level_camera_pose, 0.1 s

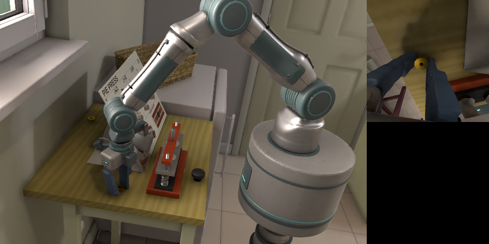R -104 697 857, 5 100 8, 59 -9 80, 28. Base. Camera 710, 5 47 88, 99 -11 0
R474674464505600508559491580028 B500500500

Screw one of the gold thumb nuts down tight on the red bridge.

R475667464504600507555491583019
